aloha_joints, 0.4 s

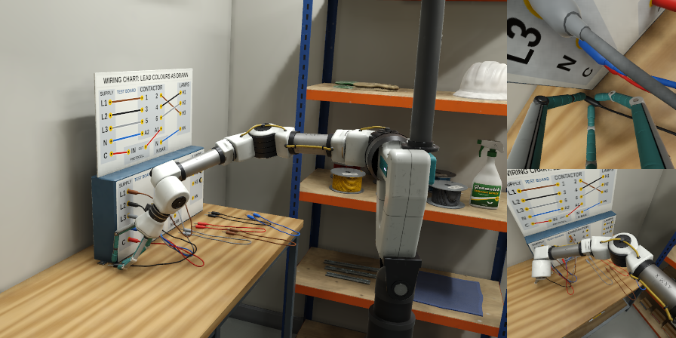R joints 91 25 -107 65 -114 51 58, 802 -118 864, 57 -4 -82, -82 4 -58, 19, tips 0 -20 199, 13 6 198, -13 6 197. Torso joints 363. Base. Camera 269 1229 1525, 10 -97 -24, -99 -11 5
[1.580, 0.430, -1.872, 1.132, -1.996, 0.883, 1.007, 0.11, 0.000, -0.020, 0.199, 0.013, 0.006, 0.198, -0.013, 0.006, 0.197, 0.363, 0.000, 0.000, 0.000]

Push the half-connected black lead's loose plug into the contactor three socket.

[1.577, 0.430, -1.871, 1.131, -1.995, 0.879, 1.004, 0.00, 0.000, -0.020, 0.199, -0.005, 0.000, 0.191, 0.005, 0.001, 0.190, 0.363, 0.000, 0.000, 0.000]
